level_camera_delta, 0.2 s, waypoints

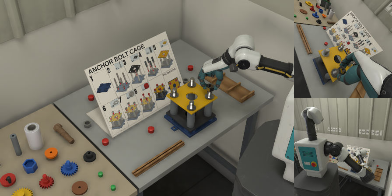R 229 1051 1266, 0 100 0, -95 0 31, 25, tips 15 27 125, 22 66 126, 7 67 126, -10 40 66, -21 39 60. Base. Camera 1237, -1 66 75, 100 2 0

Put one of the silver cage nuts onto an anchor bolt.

R500501500498499501485t502518495i499492498m500493498r500500499l501500500 B500500500
